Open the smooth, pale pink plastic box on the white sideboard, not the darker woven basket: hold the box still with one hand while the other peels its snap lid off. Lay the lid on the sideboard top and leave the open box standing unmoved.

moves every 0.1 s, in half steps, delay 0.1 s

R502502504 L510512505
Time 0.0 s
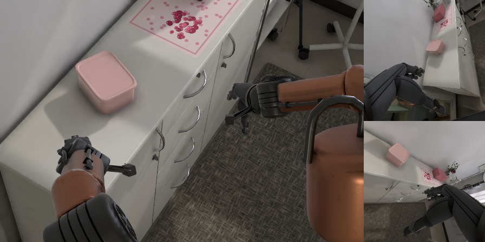C553 R556774462500600501474499596081t513490603i518589604m503590605r489590602e609678401 L473764414499600500526500404081t513510603i518411604m503411605r489410602e492669335

Rt500499500i500502500
Rt500493497i500508496m500505498r500502499
Rt499487493i500516491m500512493r500508496
Rt500482488i500517488m500514490r500515491
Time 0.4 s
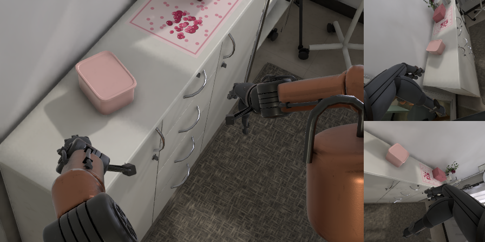C553 R556773462500600501474499596081t513486602i518592603m503592604r489591602e609678400 L473765414500600500526500403081t513510603i518411604m503411605r489410602e492669335

Rt499486489i500516488m500513490r500516489
Rt501491492i500508493m500511492
Ri500505495r500507494
Rm500504497r500504496
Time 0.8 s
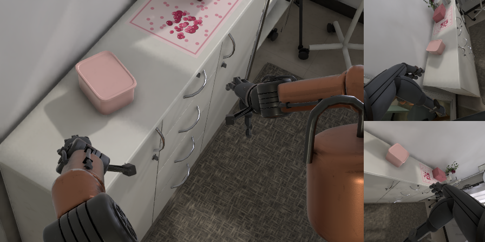C553 R556773462500600501474499596081t512470591i518609591m503608593r489607591e609678400 L473765414500600500526500403081t513510603i518411604m503411605r489410602e492669335

Rt500499499
Re481490485
Re466484476
Re456482471
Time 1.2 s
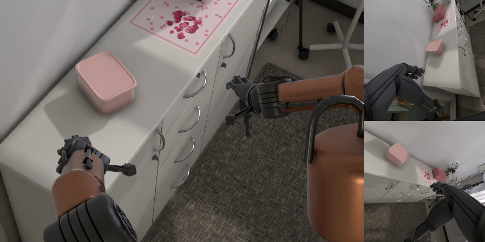C553 R556774462500600501474499596081t513469589i518610590m503611591r489611588e606677399 L473765414500600500526500403081t513510603i518411604m503411605r489410602e492669335

Re454482469
Re454484467
Re452486467
Re451488465
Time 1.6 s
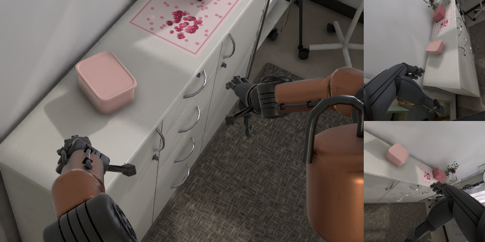C553 R556774462500600501474499596081t513469589i518610590m503611591r489611588e600676396 L473765414500600500526500403081t513510603i518411604m503411605r489410602e492669335

Re451490465
Re453492465
Re458492467
R502502506e464492471
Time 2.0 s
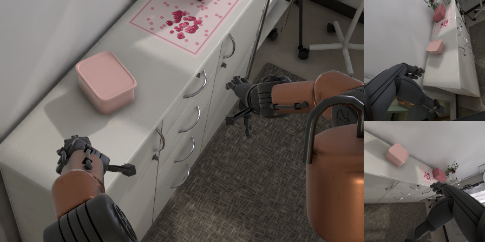C553 R556774461500600501474499596081t513469589i518610590m503611591r489611588e590675392 L473765414500600500526500404081t513510603i518411604m503411605r489410602e492669335

Rt500501501i500497502m500498502r500498502e470494472 Lt500498501i500502501m500502500r500502500
R495502510500502504500t500508507i500490508m500495504r500490508 L509514513504496496500t500489501i500512501m500512500r500512500
R483502517499504510500t500510508i500492506m500495504 L506514526509488487500t500489501r500512500
R476502524499506518500t500504504i500495504m500495504r500495504 L501514540517480479500t500487500i500512500m500512500r500512500
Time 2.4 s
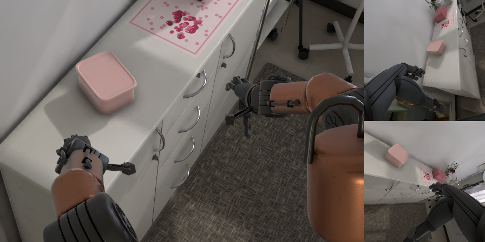C553 R554774462497600501475498597081t513474594i518603595m503607594r489603594e587676391 L473765416504600504530502405069t513502605i518421606m503420605r490419602e492670336

R470504528500508524500i500497502m500495504r500498502 L499512548522472472500t500489500i500510500m500512500r500512500e494504527
R464502531500508526500t500499499m500495504r500499501 L498510552526468470500t500488500i500511500m500512500r500512500e498506532
R464504531500508526500t500501500 L496508556530466468500t500487500i500511500m500512500r500512500e490510531
R464506531498508528500t500503502 L492510555530464468500t500488500i500511500m500512500r500512500e480516528
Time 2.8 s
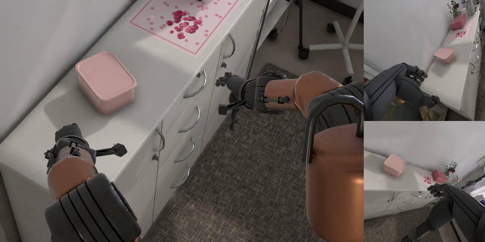C553 R546774468478598502482494598081t513476595i518600597m503601599r489601596e582679394 L471765427524594525552509415042t513488605i518434606m503434605r490433602e492671345

R462504531498508528500t500503501i500497501m500498500 L490508555528466468500t500490500i500512500m500512500r500512500
R462506531500510528500t500499500i500500501m500500499 L490506555528466468500t500490500i500513500m500512500r500512500
R464506531500510528500t500501500i500499500m500499500 L490506555528466468500t500490500i500506500m500506500r500505500
R462506531500508528500i500501500m500501500 L490506555528466466500t500496500i500506500m500506500r500505500
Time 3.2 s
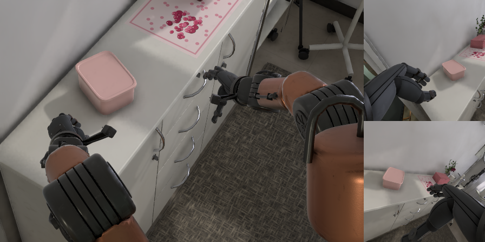C553 R538775472461592503489492599081t513477596i518599598m503600599r489601596e578682396 L468765437534581547571510430018t513477605i518446606m503446606r489446602e490674352

R464508531500508526500t500501501 L492506555528468466500t500496500r500503500
R462508531500510526500 L492508557526468466500t500496499i500505499m500502499
R462506529500510528500 L490510557523468464500t500499500i500501500m500501500
R462508529500508528500 L490512557513474461500t500498500
